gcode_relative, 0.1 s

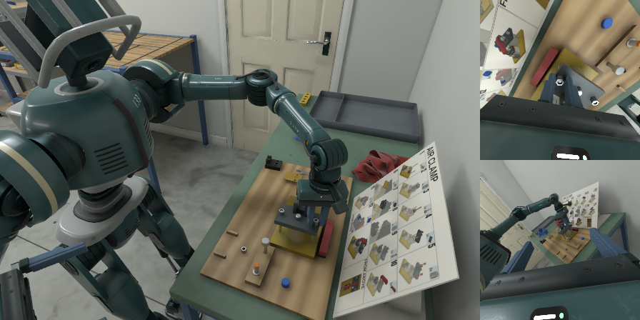R 293 -302 1149, 57 82 -7, 77 -57 -30, 110. L 570 111 968, -1 0 -100, -94 -35 1, 19. Base. Camera 599 -424 1542, -33 73 -60, 92 39 -3

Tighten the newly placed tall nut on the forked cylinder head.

T2 G91 G1 X0.0 Y0.0 Z0.0 A0.2 B-0.1 C11.7 S19.2
